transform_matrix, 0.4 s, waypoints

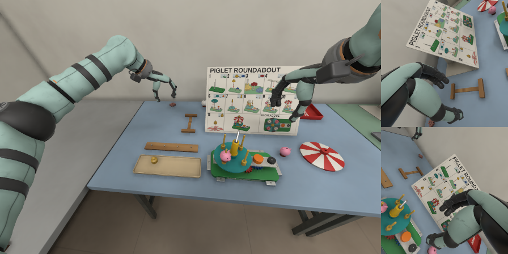R 517 -136 284, 1 0 -100, 95 31 1, 47, tips 13 10 105, 20 69 106, 6 69 106. L 683 220 203, 1 -1 -100, -65 76 -1, 50, tips 12 -8 105, 20 -70 106, 5 -70 106. Base. Head 11 26. Camera 222 21 471, 73 17 -66, 18 -98 -5
right matrix: -0.310 0.951 0.005 0.517 0.951 0.310 0.000 -0.136 -0.001 0.005 -1.000 0.284; gripper: 0.047; thumb: 0.013 0.010 0.105; index: 0.020 0.069 0.106; middle: 0.006 0.069 0.106
left matrix: -0.759 -0.651 0.011 0.683 -0.652 0.759 -0.009 0.220 -0.003 -0.014 -1.000 0.203; gripper: 0.050; thumb: 0.012 -0.008 0.105; index: 0.020 -0.070 0.106; middle: 0.005 -0.070 0.106
base: 0.000 0.000 0.000
head: 0.190 0.457

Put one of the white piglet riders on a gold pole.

right matrix: -0.310 0.951 -0.001 0.524 0.951 0.310 0.004 -0.139 0.005 0.000 -1.000 0.280
left matrix: -0.759 -0.651 0.005 0.688 -0.651 0.759 -0.006 0.217 0.000 -0.007 -1.000 0.199; thumb: 0.012 -0.007 0.105; middle: 0.005 -0.071 0.106
base: 0.072 -0.036 -0.002
